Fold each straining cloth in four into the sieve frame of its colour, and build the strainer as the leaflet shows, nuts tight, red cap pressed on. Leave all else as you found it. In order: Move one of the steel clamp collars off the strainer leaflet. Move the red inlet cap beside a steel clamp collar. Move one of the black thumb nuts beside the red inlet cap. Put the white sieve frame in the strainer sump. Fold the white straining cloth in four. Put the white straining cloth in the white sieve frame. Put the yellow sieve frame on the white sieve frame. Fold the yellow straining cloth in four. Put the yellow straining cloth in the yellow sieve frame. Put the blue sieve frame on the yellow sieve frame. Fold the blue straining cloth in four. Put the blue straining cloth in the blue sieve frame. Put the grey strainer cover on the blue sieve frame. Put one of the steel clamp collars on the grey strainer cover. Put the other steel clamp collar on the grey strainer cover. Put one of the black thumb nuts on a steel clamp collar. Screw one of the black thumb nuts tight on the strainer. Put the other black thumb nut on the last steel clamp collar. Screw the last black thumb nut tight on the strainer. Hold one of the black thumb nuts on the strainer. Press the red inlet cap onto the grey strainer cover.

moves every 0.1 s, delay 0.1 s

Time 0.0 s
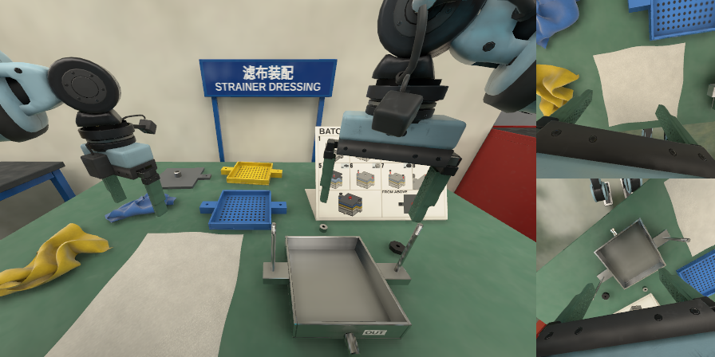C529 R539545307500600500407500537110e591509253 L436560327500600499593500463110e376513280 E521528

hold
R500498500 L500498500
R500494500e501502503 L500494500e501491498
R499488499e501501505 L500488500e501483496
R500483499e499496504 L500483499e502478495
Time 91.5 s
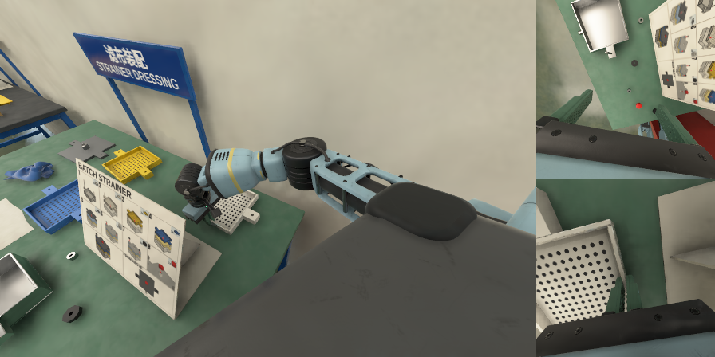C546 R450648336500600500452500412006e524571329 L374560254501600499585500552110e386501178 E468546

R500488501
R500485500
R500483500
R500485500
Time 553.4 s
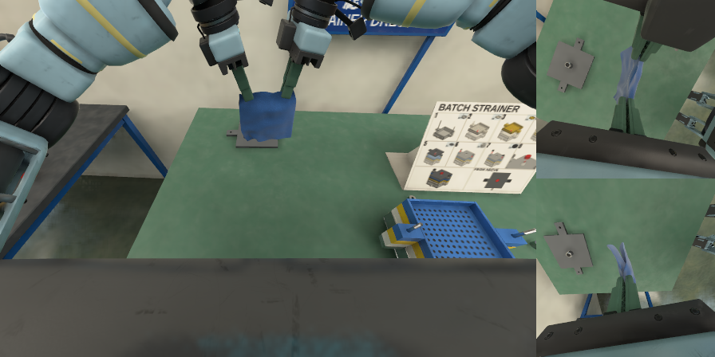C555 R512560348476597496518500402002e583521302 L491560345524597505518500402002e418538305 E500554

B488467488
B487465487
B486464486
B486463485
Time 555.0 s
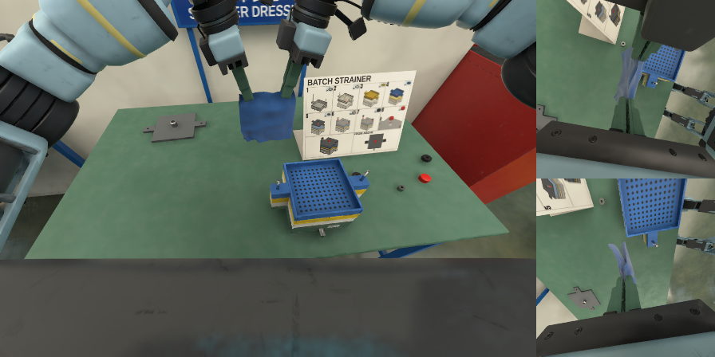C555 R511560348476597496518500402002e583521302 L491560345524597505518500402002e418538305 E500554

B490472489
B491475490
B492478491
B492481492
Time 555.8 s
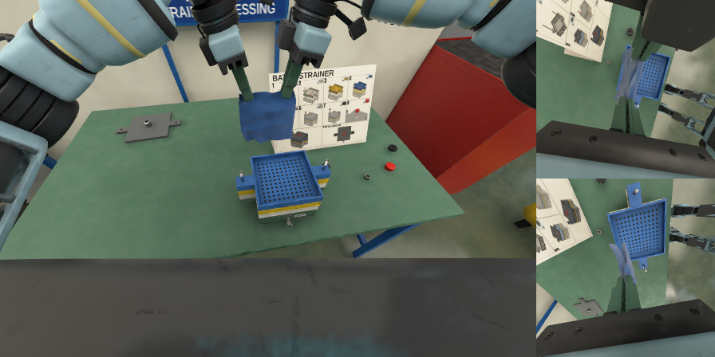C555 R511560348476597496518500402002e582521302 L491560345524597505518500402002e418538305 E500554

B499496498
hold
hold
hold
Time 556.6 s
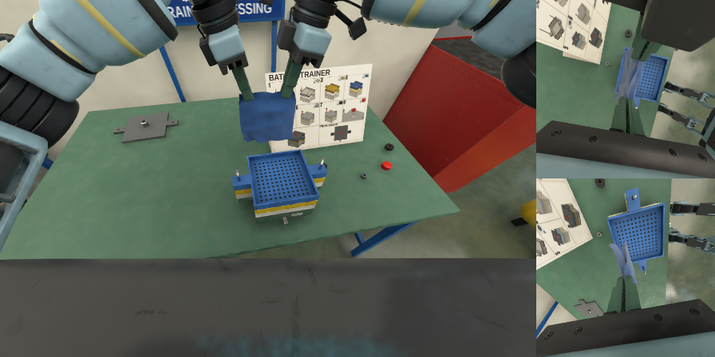C555 R511560348476597496518500402002e583521302 L491560345524597505518500402002e418538305 E500554

hold
R501501505 L501501505
R501502511 L501502510
R502504518500499500500 L502504517500499500500
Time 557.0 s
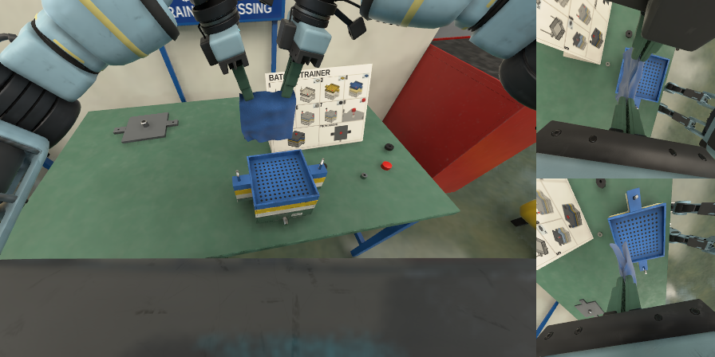C555 R512560350476597496518500402002e581521302 L491560347524597505518500402002e419538305 E500554

R503506523 L503506523
R503508527 L503508527
R503509529501499500500 L504510528500499500500
R503514526 L503514525
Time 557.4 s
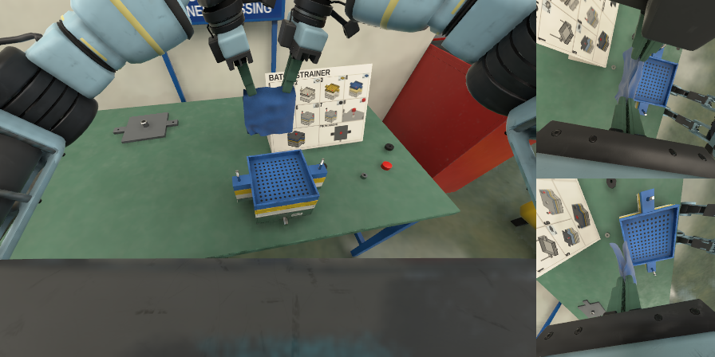C555 R513563361476597495519500402002e573524304 L493564358524597504519499402002e427538306 E500554

R503519521 L502519521501499500500
R502524516500500500500 L502524516
R501527512 L502527511
R501531509 L501531507
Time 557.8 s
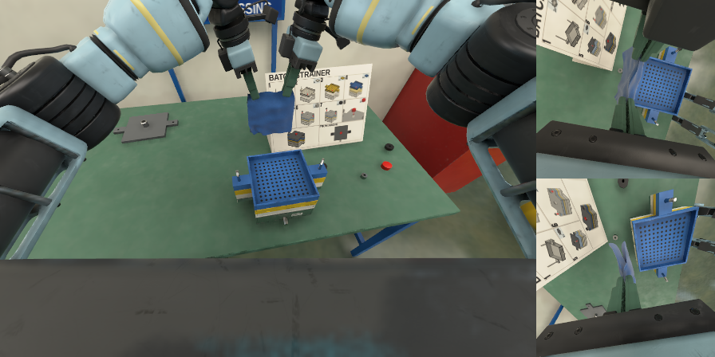C555 R514574369476597495520500402002e567530306 L494574365524597505520500402002e431542307 E500554

R501532506 L501531506
R501529504 L501528505e500511500
R501523504 L501523504
R501515503 L500516502
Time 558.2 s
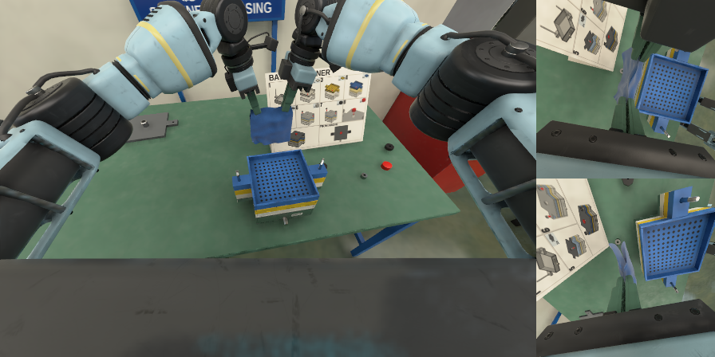C555 R514586371476597495520500402002e566537307 L494586367524597505520500402002e431548307 E500554

R500510502 L500511501
R500504501
R500502500
L500500500
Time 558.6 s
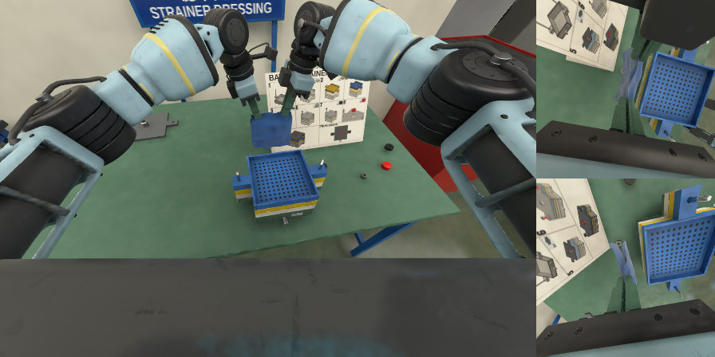C555 R514589372476597495520500402002e566538307 L494589368524597505520500402002e431550307 E500554

hold
L500500500
hold
R500500498 L500500498
R501500496 L501501495
R502501492501500500500 L502502492501500500500
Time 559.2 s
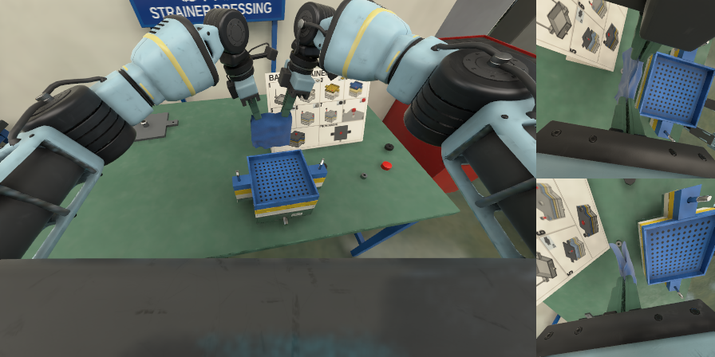C555 R514589371476597495520500402002e568538307 L494589367524597505520500402002e431550307 E500554

R502502488 L502502488
R503503484501500500500 L503503484501500501500
R504504482501500500500 L503504482501500501500
R504504480502500501500 L504504481501500500500
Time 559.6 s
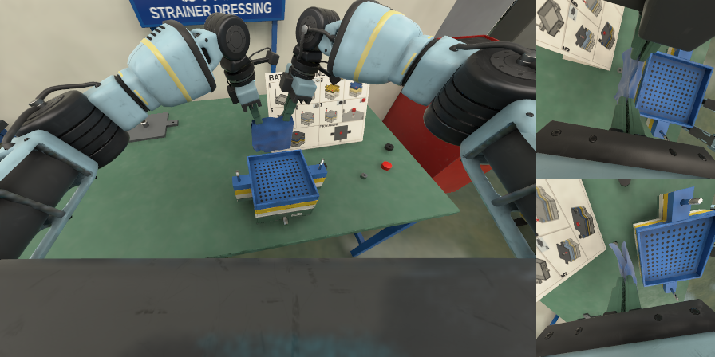C555 R515590366476597497520502402002e575537307 L495590363524597507520502402002e427552307 E500554

R504504480 L503504480501500500500
R504505480502500500500 L504504480502500500500
R503506481502500500500 L504506481503500501500
R503507481503500501500 L504507482503500501500e490502498
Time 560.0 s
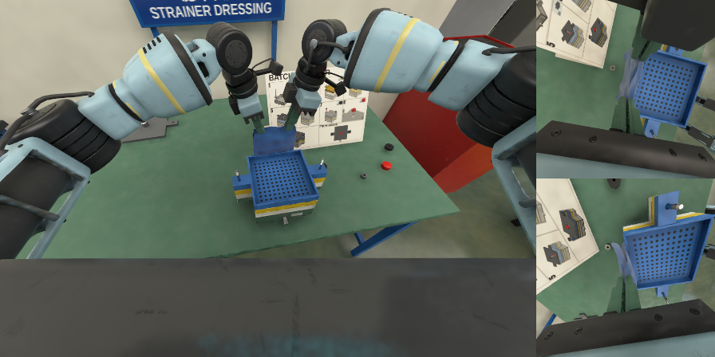C555 R517592358476597500520505402002e586537305 L497592354523597510521505402002e422554306 E500554

R504507482503500501500 L503507482503500500500
R504508482504500501500 L503508482504500501500
R503508483505500501500 L503509483505500501500
R503510483505500501500 L503510483505500501500
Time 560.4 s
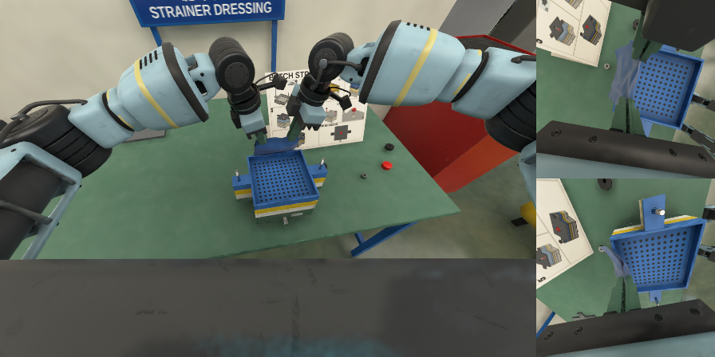C555 R519595348474596506520512403002e597537301 L498595345522596516521512403002e417556304 E500554

R503511483504500501500e514498493 L503510483504500501500
R503511483504500501500e514499493 L504510483504500501500
R503510484505500501500 L503510484505501501500
R503511483504500501500 L503512483504501501500
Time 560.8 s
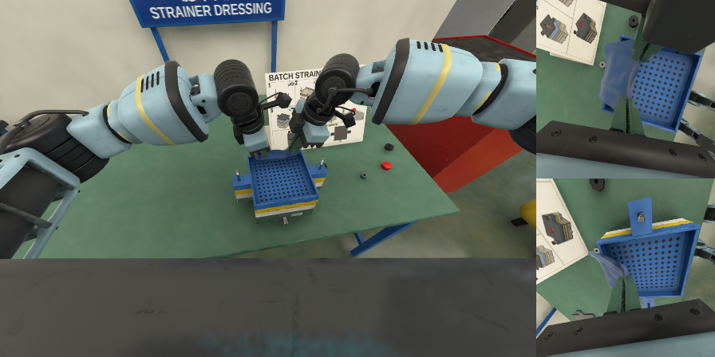C555 R520600341473595513520519404002e603538298 L500600338521595523521519404002e415559303 E500554

R503510484504500500500 L503510484504500500500
R504511484503500500500 L503512483503500501500
R503512483503500501500 L504511483503500501500
R504512483 L504511483
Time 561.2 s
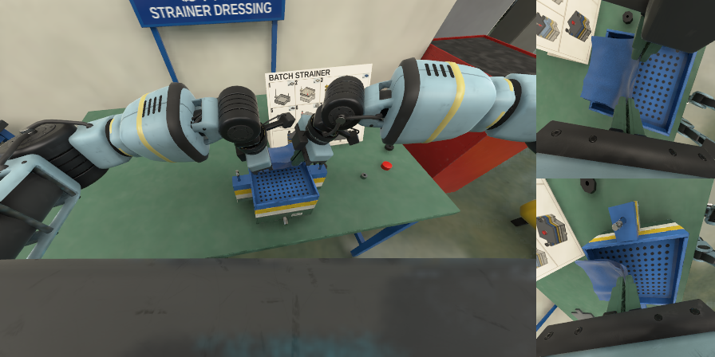C555 R521604334472594518520524405002e608539296 L501605330520594528520524405002e415562303 E500554

R504512483501500500500 L503512483502500500500
R503511484501500500500 L503512484
R503512484501500500500 L503512484
R503511484501500500500e505502497 L503511484
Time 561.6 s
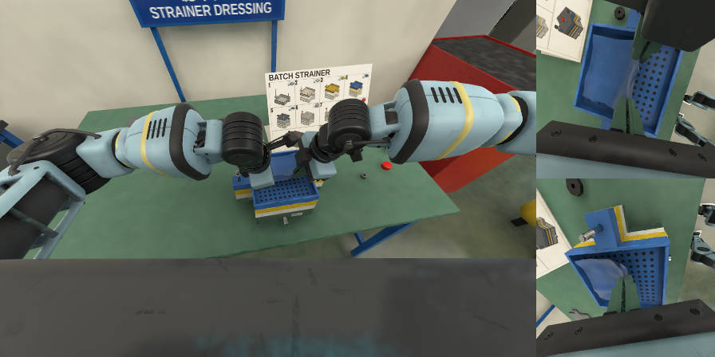C555 R523609327472594520519526406002e610541294 L502609324520593531520527406002e415565302 E500554

R503510487 L503509486501500501500
R502506491 L502507490
R501505493500500500500 L501505493
R500503496 L500503497
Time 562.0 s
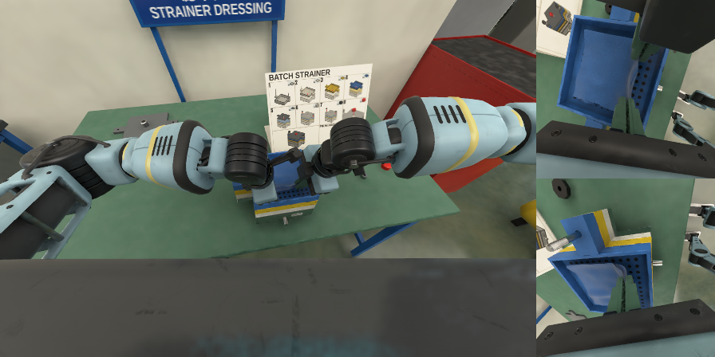C555 R524613321472593521519527406002e612543293 L503613317519593532520528406002e416568302 E500554

hold
R500500500
hold
hold
R500500500500500500513 L500500500500500500514
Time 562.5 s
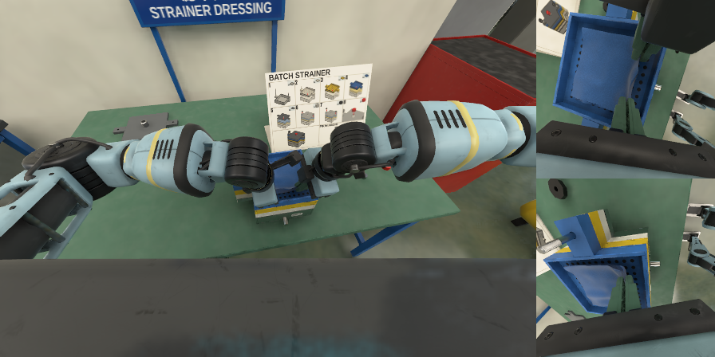C555 R524614321472594521519527406002e612543293 L503614317519593531520528406002e416568302 E500554

hold
hold
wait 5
R501498498 L501498498
R501495495 L501495495
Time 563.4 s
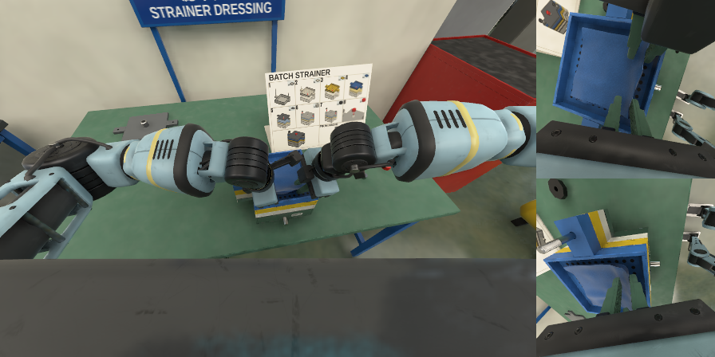C555 R524614320472594521520527406015e613543293 L503614317519593531520528406016e416568302 E500554

R501490493498500500500 L501490493498500499500
R501487493496500499500 L501487492496500499500e500491502
R501483494494500499500 L501483494494500499500
R501480495493500499500 L502480495493500499500
